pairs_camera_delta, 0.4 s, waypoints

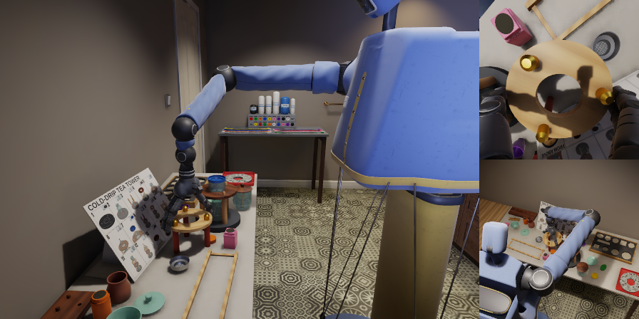R -201 235 1174, 0 96 27, -73 18 -66, 152, tips 0 -102 171, 15 102 172, -15 102 172. Base. Camera 661, -1 -96 -27

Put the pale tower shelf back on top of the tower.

position x=+0 y=+1 z=+1 rotation rx=+0.1 ry=-0.3 rz=-0.2 thumb thumb_x=+0 thumb_y=+24 thumb_z=+9 index index_x=+0 index_y=-19 index_z=+6 middle middle_x=+0 middle_y=-20 middle_z=+7 | base forward=+0 left=+1 turn_left=+0.0
